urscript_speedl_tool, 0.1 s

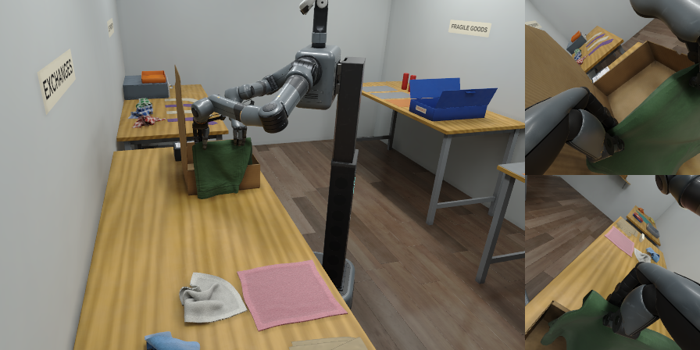R -88 619 1741, 0 100 -1, 22 -1 -97, 2, tips 14 32 123, 24 49 124, 6 52 126, -13 48 122. L -255 620 1699, 0 100 0, 29 -1 -96, 4, tips 17 -31 124, 24 -51 125, 6 -50 126, -13 -49 122. Base. Camera 860, 1 41 91, 100 -1 0

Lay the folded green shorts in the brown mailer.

speedl(in_tool([0.000, 0.003, 0.090, 0.00, 0.00, 0.00]), a=5) # right
rq_move(255) # right
set_thumb([0.000, 0.000, 0.000]) # right
set_index([0.000, 0.000, 0.000]) # right
set_middle([0.000, 0.000, 0.000]) # right
set_ring([0.000, 0.000, 0.000]) # right
speedl(in_tool([-0.001, -0.001, 0.085, 0.00, 0.00, 0.00]), a=5) # left
rq_move(255) # left
set_thumb([0.000, 0.000, 0.000]) # left
set_index([0.000, 0.000, 0.000]) # left
set_middle([0.000, 0.000, 0.000]) # left
set_ring([0.000, 0.000, 0.000]) # left
set_base([0.000, 0.000, 0.00])
